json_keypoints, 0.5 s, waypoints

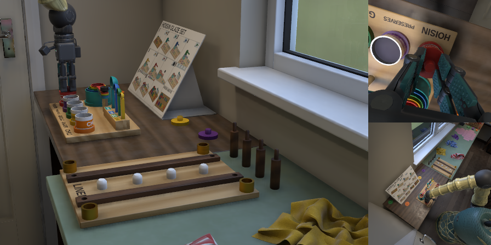R 599 -59 89, 0 0 -100, 17 99 0, 25. Base. Camera 89 -1734 497, 47 83 -30, 87 -50 0
{"arm": {"points": [599.0, -58.8, 209.4, 594.9, -80.7, 89.4, 602.5, -36.8, 89.4]}, "base": [0.0, 0.0, 0.000]}

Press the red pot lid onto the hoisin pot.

{"arm": {"points": [603.0, -61.6, 220.7, 598.7, -84.4, 100.8, 606.6, -38.9, 100.7]}}
